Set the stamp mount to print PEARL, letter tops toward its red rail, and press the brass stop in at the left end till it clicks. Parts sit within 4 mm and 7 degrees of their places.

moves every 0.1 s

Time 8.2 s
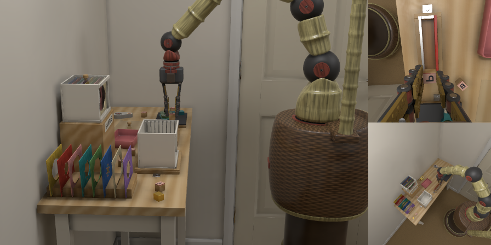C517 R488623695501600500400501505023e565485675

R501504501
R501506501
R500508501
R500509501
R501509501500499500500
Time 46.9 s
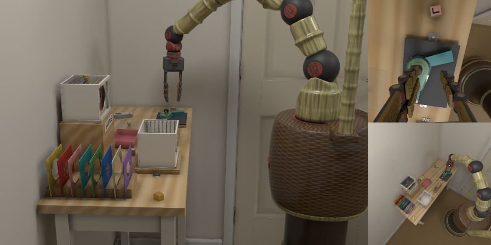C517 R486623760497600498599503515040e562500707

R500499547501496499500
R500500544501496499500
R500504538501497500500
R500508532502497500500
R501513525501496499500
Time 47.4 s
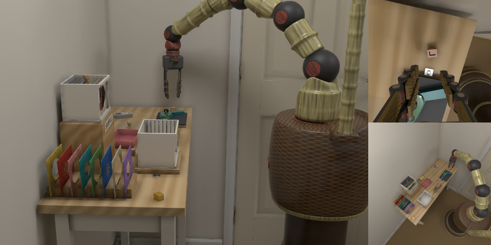C517 R485625782499600499598501521040e558511719

R501514519501497499500
R501512512501498500500
R501505507
R501500502501499500500
hold
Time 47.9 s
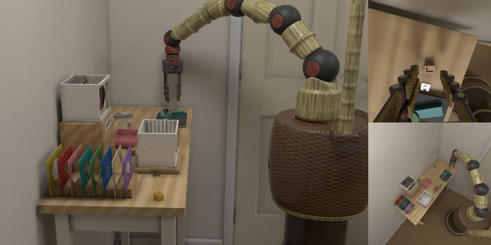C517 R485631789500600499597500525040e557517724

hold
hold
hold
hold
Re496500503
R501498498
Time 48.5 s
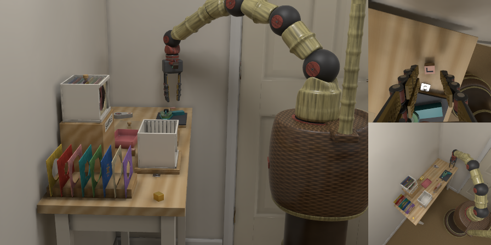C517 R485630789500600500597500525040e556517724

hold
R501498498
hold
hold
R502502499
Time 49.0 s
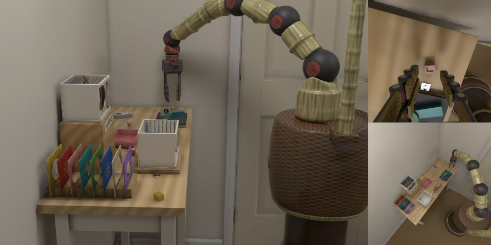C517 R485631789500600500597500525040e556517724

R502507499
R502515499
R501519499
R501519499
R501514499501500501477
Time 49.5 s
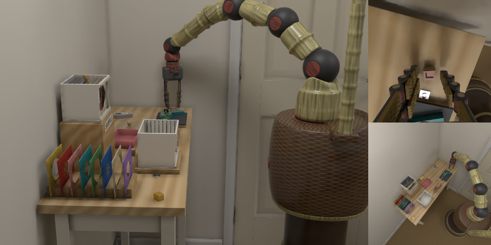C517 R485640789501600500597500525040e555521725

R501508499
R501503499
hold
hold
hold
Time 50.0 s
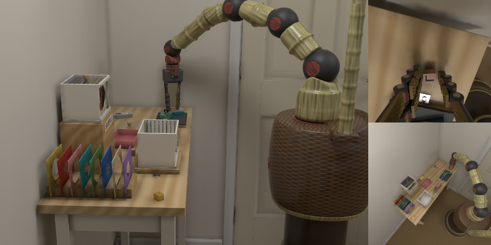C517 R485642789500600500597500525027e554522726

hold
hold
hold
R501490498
R501480498
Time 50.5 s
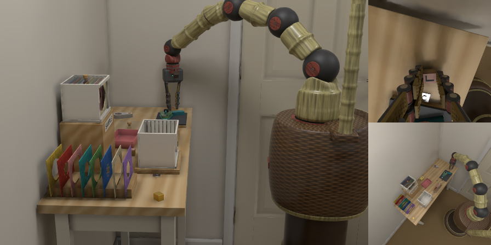C517 R485640789500600500597500525023e555521725

R501464496500498500500
R502456492499496500500
R501459483500491500500
R501471472500485500500
R501485460500481499500
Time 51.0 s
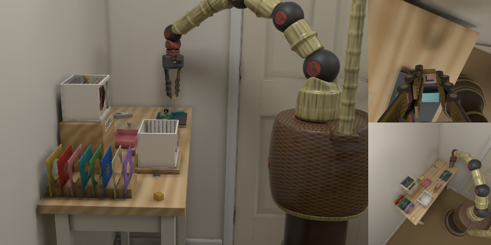C517 R486623780499600501591500541023e558509719

R501493453499480499500
R501499449499480499500
R501498448499480500500
R502498448499480500500
R502498448499480500500
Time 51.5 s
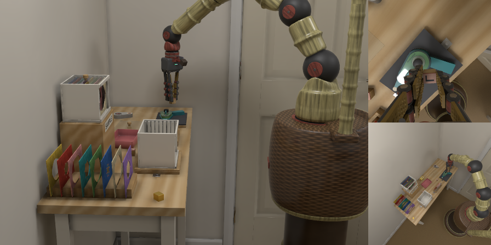C517 R486623754500600500571500571023e561498705

R501498448499480500500
R501498448499480500500
R501498448499480500500
R501498448499480500500
R501498449500480500500
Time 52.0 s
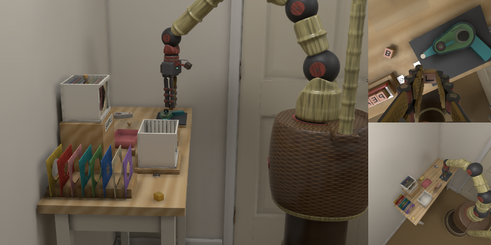C517 R486623727500600500541500591023e563491691

R501498449500480500500
R501498448499480500500
R502499448499480500500
R501498449499480500500
R501498450499480500500
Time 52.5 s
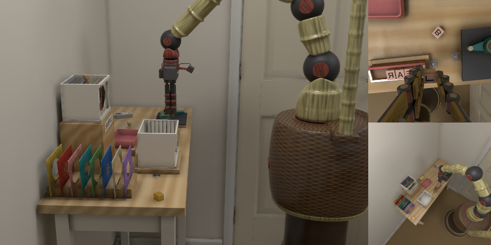C517 R487622701500600500505500600023e565486678

R501499452499480500500
R501499457499480500500
R501500463499480500500
R501500469499480500500
R501502475499480500500
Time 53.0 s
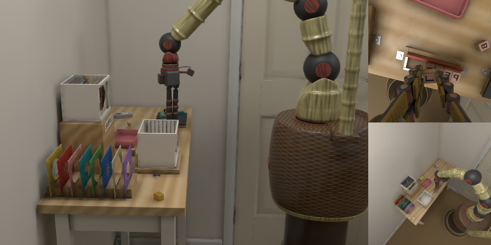C517 R487623680500600500469500595023e566485669

R501501481499481500500
R501501488499485500500
R501500493499487500500
R501499497499476500500
R501499500499461501500
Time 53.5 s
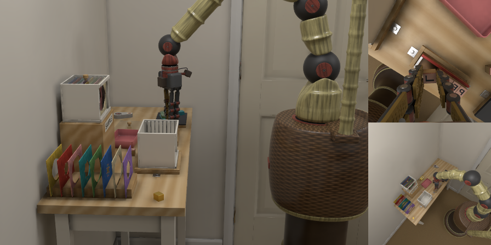C517 R487624675501600499436501577023e565485666

R501498501499450501500
R502498501500447501500
R501498501500452500500
R501499501500461500500
R501499501500477500500
